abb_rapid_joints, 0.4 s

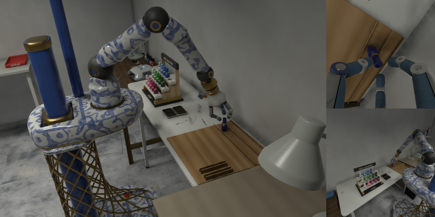R joints 39 49 24 106 -50 11 22, 575 -162 93, 37 0 -93, 93 0 37, 32, tips 0 -24 146, 21 12 147, -21 12 146. Torso joints 580. Base. Camera -36 -1220 778, 25 85 -46, 94 -32 -9
MoveAbsJ [39.4,49.3,23.7,105.9,-50.5,10.8,21.8], vmax, fine, tool0;
g_MoveTo 32.2;
Set_thumb [0.0,-24.1,146.4];
Set_index [20.7,11.9,146.8];
Set_middle [-21.1,12.0,146.3];
Set_torso [579.6];
Set_base [0.0,0.0,0.0];

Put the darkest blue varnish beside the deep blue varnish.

MoveAbsJ [36.8,51.4,20.0,105.3,-51.2,7.7,23.0], vmax, fine, tool0;
g_MoveTo 16.5;
Set_thumb [0.0,-15.6,146.4];
Set_index [12.6,7.1,146.8];
Set_middle [-14.6,8.7,146.3];
